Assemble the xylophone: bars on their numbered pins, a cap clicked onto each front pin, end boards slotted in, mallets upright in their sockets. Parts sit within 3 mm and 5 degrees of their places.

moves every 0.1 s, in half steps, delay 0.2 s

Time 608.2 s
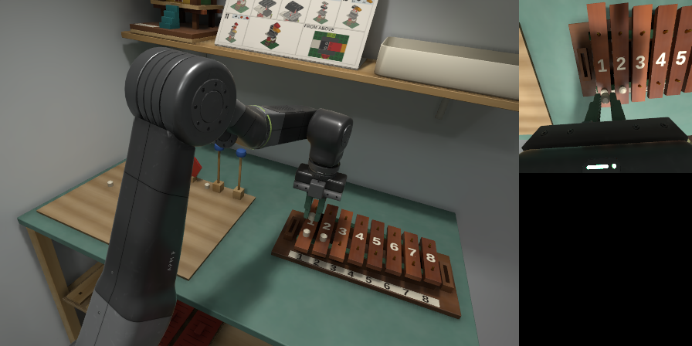C532 R549627399500600500592500462016e484538343

R546538476
R523536487
R508528494
R501516497
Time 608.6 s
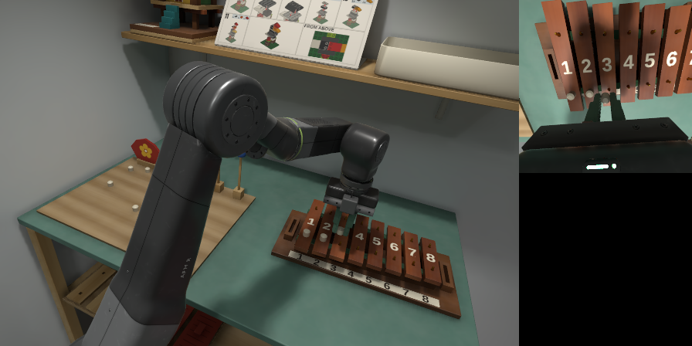C532 R562632393499600500593501463016e492542345

hold
R502502499
hold
hold
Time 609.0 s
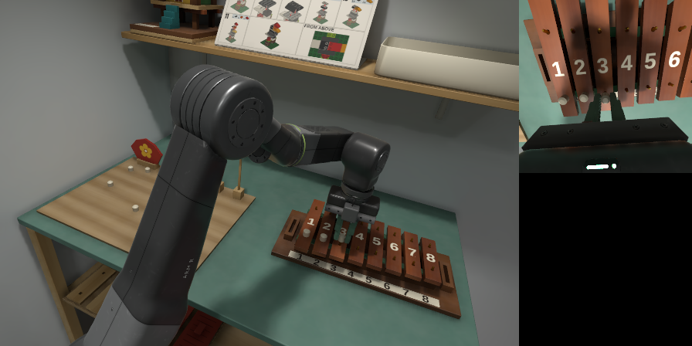C532 R562635393500600500593500463016e492542345

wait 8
R501506497
R501510497
R502512499
R502510499
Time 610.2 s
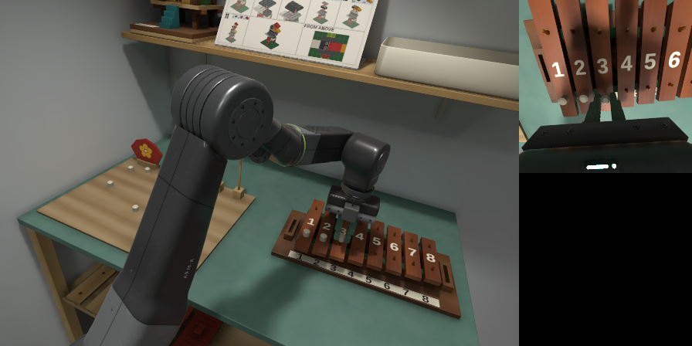C532 R562636393500600500593500463016e492542345

R499510498
R501510497
R502508499
R502506499
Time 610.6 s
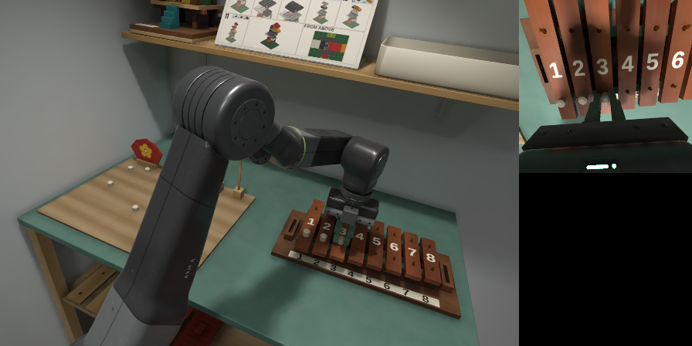C532 R562638393500600500593500463016e493543346

hold
hold
R501512497
R501524497
R501530497
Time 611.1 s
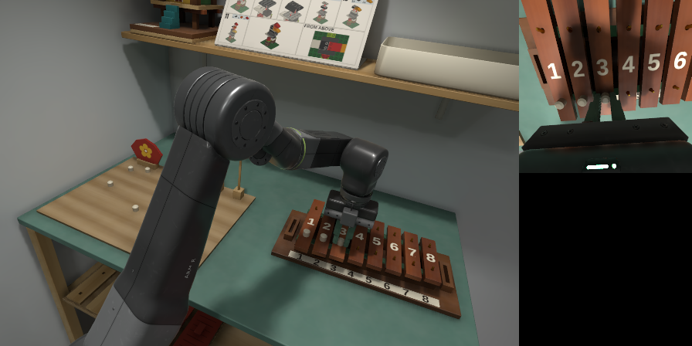C532 R562639393500600500593500463016e493543346

R501532497
R501528497
hold
R499516498
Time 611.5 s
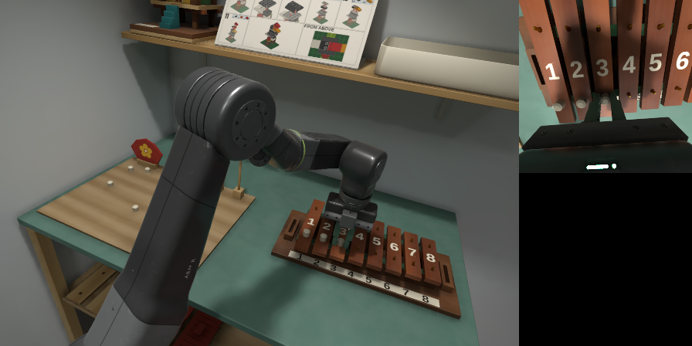C532 R562640393500600500593500463016e493543347

R499504498
R499500498
R501498497
hold
hold
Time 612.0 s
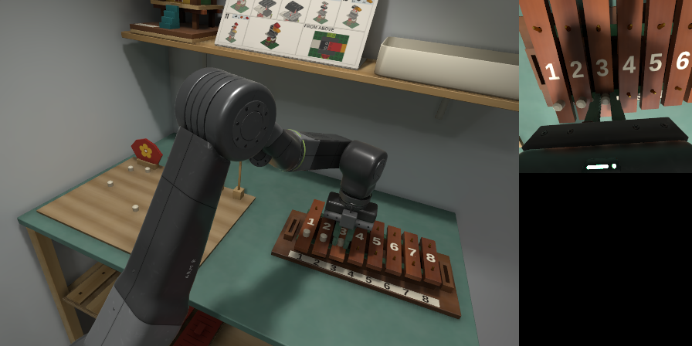C532 R562640393500600500593500463016e493543346

hold
R501500497500500500513
R501502497
hold
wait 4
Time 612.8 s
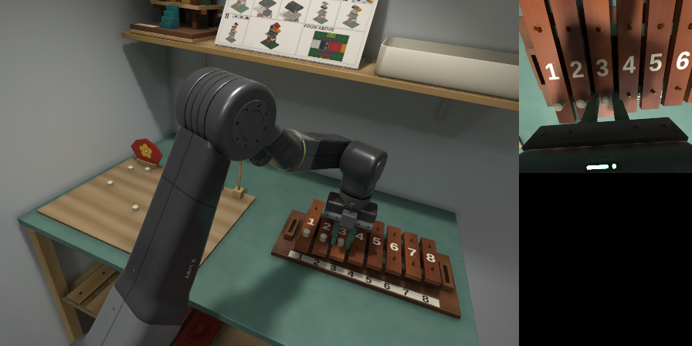C532 R562640393500600500593500463029e493543346

hold
R500488500
R497470499500500500503
R484456503
R465452510
R436462519
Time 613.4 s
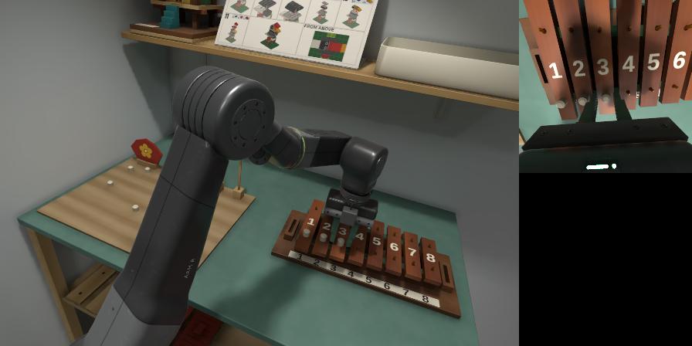C532 R561635393500600500593500463029e491541345

R413478525500502500500
R401494529
R399506529
R397514530
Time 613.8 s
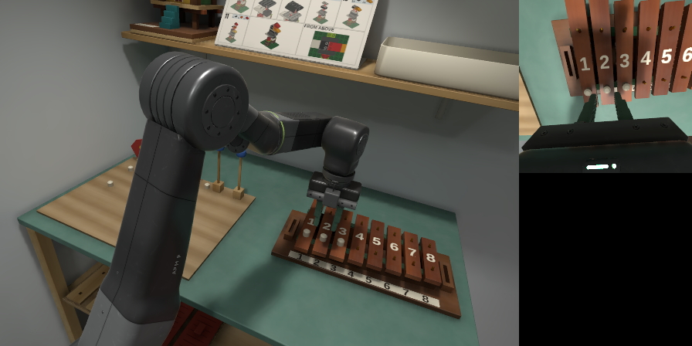C532 R546628398501600500592499462032e479536341

R397516530501502502500
R399516529
R399518529
R399518529
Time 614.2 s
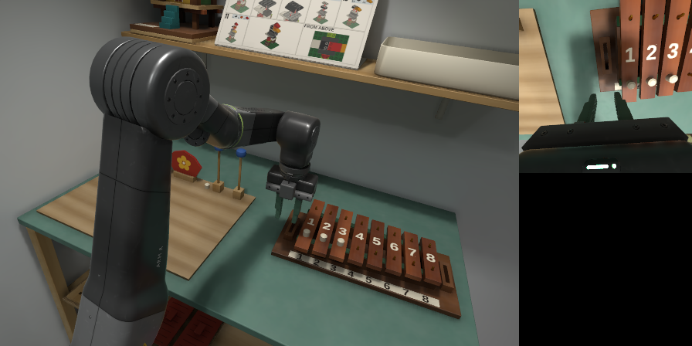C532 R523631405501600500592499461032e469534339

R397518530501502502500
R397518530
R399518529
R399518529
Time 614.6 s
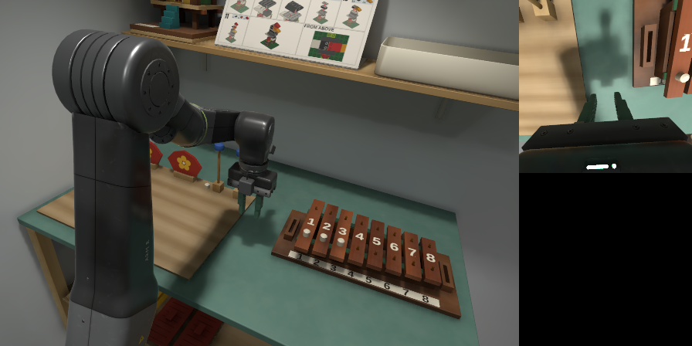C532 R499634412501600500592499460032e462533339

R399518529
R399518529501502502500
R398518532
R398516532
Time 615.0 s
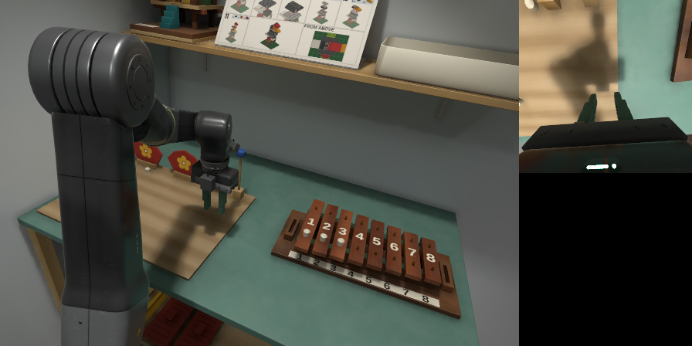C532 R476638419501600500592499460032e455533341

R399516529
R399518529501502502500
R398518532
R400516531
